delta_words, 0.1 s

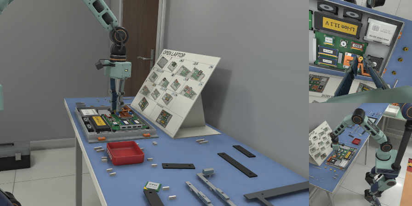R -137 285 1091, 0 100 1, -78 0 63, 20. Base. Camera 329, 2 23 97, 100 -7 0

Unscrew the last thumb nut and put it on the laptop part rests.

R down 1 cw 16 B500500500
